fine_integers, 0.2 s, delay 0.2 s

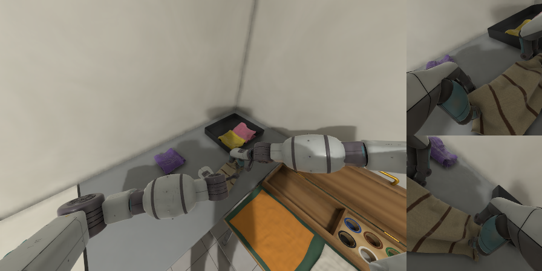R 611 -295 820, 4 -6 -100, 89 46 1, 0, tips 22 46 152, 35 63 154, 7 60 153. L 525 -115 823, 8 -16 -98, -92 -38 -1, 14, tips 21 -35 153, 30 -77 154, 6 -61 153. Base. Head -10 42. Camera 157 -14 1514, 73 -13 -67, -17 -98 0
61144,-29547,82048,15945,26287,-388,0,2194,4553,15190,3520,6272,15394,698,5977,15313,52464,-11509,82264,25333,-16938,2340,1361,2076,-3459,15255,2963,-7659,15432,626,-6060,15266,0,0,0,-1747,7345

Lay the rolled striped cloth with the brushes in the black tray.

61110,-29529,81859,15919,26312,-401,0,2431,7131,14182,2911,4626,14620,666,5224,14882,52471,-11511,82131,25349,-16947,2363,0,2412,-6246,14399,2919,-5475,14740,644,-5229,14917,-15,-11,2,-1757,7346
